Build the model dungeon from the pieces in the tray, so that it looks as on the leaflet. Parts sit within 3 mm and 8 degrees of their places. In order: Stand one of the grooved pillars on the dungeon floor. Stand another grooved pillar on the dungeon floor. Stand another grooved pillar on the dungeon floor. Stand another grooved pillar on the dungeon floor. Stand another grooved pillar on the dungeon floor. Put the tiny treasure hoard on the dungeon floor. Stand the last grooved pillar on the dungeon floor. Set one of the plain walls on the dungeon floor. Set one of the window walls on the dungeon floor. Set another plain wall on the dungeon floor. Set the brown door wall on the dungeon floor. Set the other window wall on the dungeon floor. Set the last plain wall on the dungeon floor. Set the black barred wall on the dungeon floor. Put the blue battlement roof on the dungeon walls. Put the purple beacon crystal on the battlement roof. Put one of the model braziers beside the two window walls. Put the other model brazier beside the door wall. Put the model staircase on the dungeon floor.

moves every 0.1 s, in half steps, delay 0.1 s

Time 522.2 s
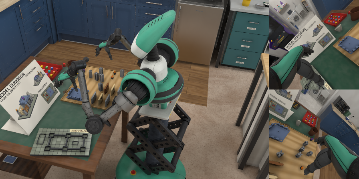C538 R460750664501600499409501541096t515488623i521606624m504606625r487607622l472604602e534763675 L416740564500600501591501459096t515512623i521394624m504394625r487393622l472396602e462757506

hold
B500497500
B499488500
B499476500
B499465500
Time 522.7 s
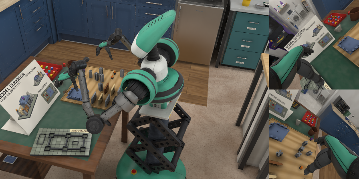C538 R461749666501600500409501541096t515488623i521606624m504606625r487607622l472604602e535763677 L417741566500600501591501459096t515512623i521394624m504394625r487393622l472396602e463757508

B498456500
B497448500
B497444500
L502498501 B497443500
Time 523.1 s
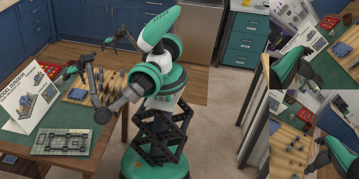C538 R470750685501600500409501541096t515488623i521606624m504606625r487607622l472604602e543763693 L427740584500600501591501459096t515512623i521394624m504394625r487393622l472396602e471757524

B498444500
B498448500
B498455500
B498464500
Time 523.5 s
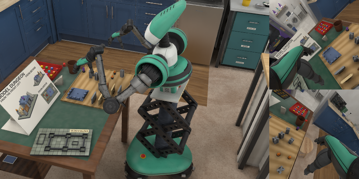C538 R481750706501600499409501541096t515488623i521606624m504606625r487607622l472604602e554763714 L437740605500600501591501459096t515512623i521394624m504394625r487393622l472396602e481757544

B499475500
B499488500
hold
hold
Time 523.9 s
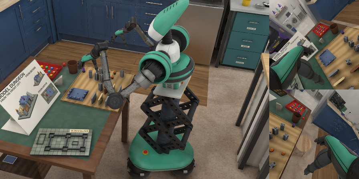C538 R485750713500600499409501541096t515488623i521606624m504606625r487607622l472604602e559763724 L441740613499600500591501459096t515512623i521394624m504394625r487393622l472396602e486757554

hold
hold
hold
hold
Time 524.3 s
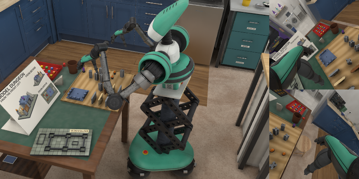C538 R485750713501600499409501541096t515488623i521606624m504606625r487607622l472604602e559763724 L441740612500600501591501459096t515512623i521394624m504394625r487393622l472396602e486757554

hold
hold
hold
hold
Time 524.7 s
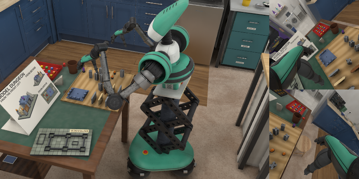C538 R485750712501600499409501541096t515488623i521606624m504606625r487607622l472604602e559763724 L441740612500600501591501459096t515512623i521394624m504394625r487393622l472396602e486757554

hold
Lr500504501
Li501500500m501500500r500524499l501512505
Li502500500m502500500r501558481l504543504
Li502500500r502560455l507563481
